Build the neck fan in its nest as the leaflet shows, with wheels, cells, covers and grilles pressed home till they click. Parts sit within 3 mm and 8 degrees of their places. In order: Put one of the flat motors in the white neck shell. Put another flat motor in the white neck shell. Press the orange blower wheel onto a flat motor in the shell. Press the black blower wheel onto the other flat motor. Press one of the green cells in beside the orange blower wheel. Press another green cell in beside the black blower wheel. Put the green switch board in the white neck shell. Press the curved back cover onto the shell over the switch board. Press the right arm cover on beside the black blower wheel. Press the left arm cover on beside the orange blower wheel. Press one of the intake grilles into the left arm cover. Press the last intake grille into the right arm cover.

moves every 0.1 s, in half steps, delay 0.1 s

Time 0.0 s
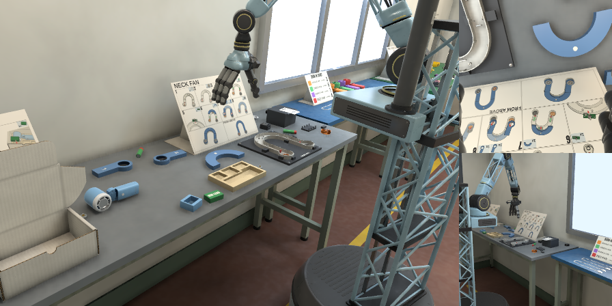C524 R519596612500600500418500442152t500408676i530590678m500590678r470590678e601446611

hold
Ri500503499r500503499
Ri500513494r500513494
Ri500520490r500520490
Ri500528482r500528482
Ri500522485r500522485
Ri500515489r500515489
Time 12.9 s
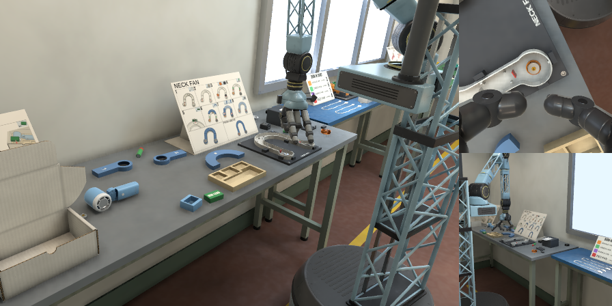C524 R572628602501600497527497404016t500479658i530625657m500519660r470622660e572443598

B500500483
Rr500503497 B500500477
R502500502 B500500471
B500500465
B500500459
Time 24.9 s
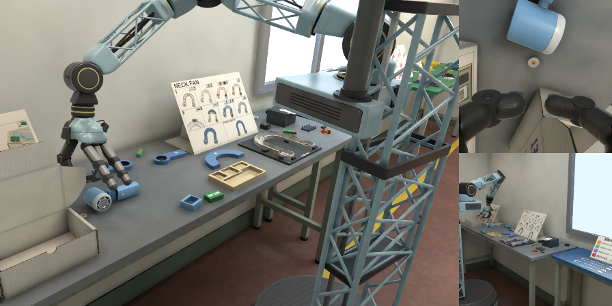C524 R412630480500597477594492467018t500478658i530625657m500520660r470625656e486500558

R504562493496460501500
R499564485496464501500
R493564486498472500500
R493560484
R495558485500496502500
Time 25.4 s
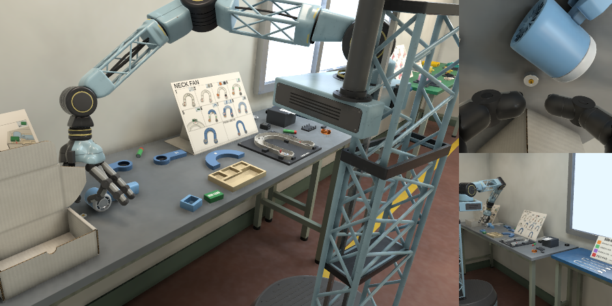C524 R411647477507597476599492494018t500478658i530625657m500520660r470625656e483518556

R498548491500500502500
R500534498t500502500m500498500
R502516500t500506500m500495500
Rm500495500
Rm500495500
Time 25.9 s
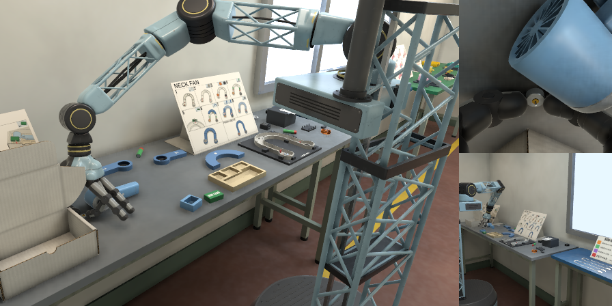C524 R411654476506597475600492494012t500481658i530625657m500517661r470625656e482523554

Rt500500499i500498501m500498498r500498502
R500502500i500496503r500495504
Ri500494505r500493506
Rm500498499r500494505
Ri500496504r500495504
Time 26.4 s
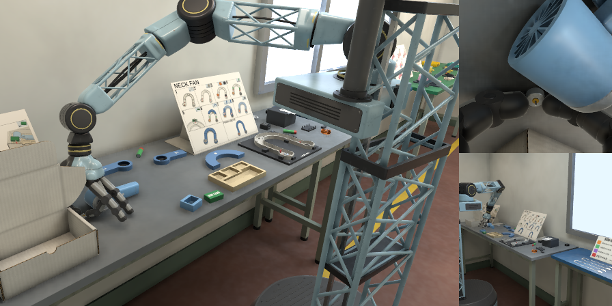C524 R411654476506597476600492494012t500481658i530619661m500517660r470619662e482523554

hold
Ri500497502
Ri500501499
Ri500501499r500498501
R500498500i500498501m500497499r500498502
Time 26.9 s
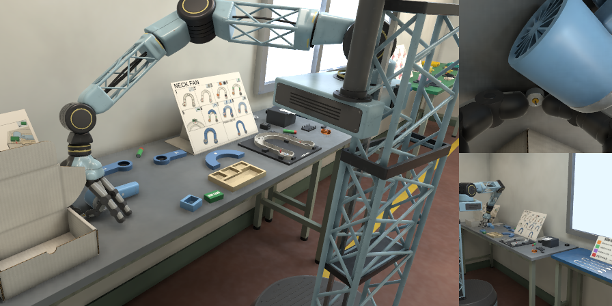C524 R411654476506597476600492494012t500481658i530618663m500517660r470616664e482523554

Rr500498502
R500494500i500496503
R502478500500502500500t500502499
R504452503500508500500r500500499
R512418513500522500500
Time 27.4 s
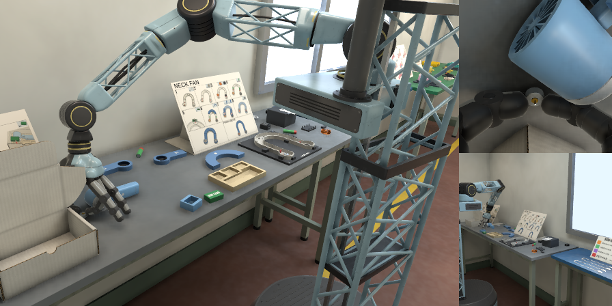C524 R411650476505597475599492492012t500481658i530614666m500516660r470614666e482519555

R522398523500538500500r500499500
R534402535500550500500e535380540
R541418539498558500500
R544432544498560500500
R548440546498562500500
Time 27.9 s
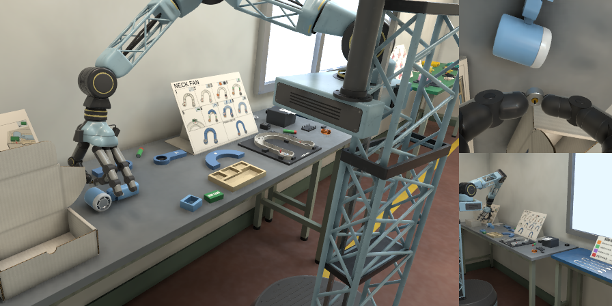C524 R419627485493597475586493450012t500481658i530613666m500516660r470613666e491488562

R555450552500562498500
R558456555500562498500
R560462555500564498500
R562468555500564498500
R566474558500564498500
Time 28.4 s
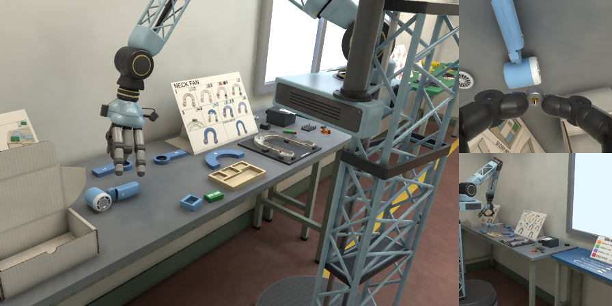C524 R433617499481597483544493411012t500481658i530613666m500516660r470613666e503458552

R569478561500566500500
R571480563500570500500
R569484561500568498500
R567488560502566498500
R567492562502566498500
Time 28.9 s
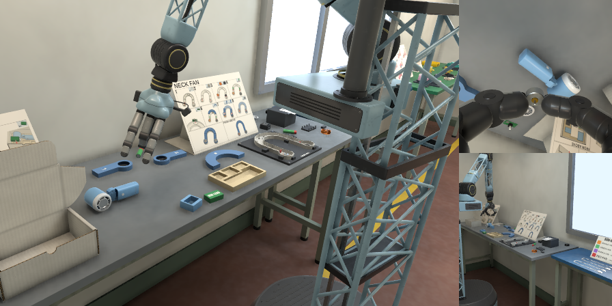C524 R451612516474597495485491402012t500481658i530613666m500516660r470613666e514439528

R573492562502570498500
R576494566502574498500
R584498572502580498500
R589502577502586498500
R594504580502590498500
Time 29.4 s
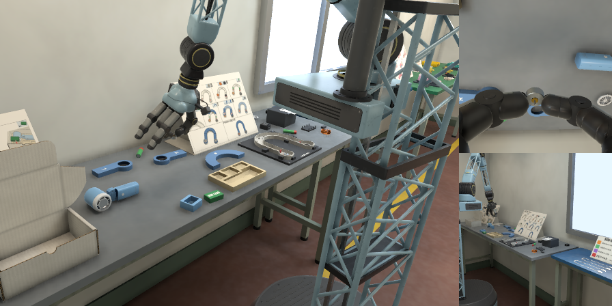C524 R471611534477597512425491434012t500481658i530613666m500516660r470613666e519434510

R596506580502590498500
R596508580503590496500
R598510581501592496500
R598512581500592498500
R598512581500592498500
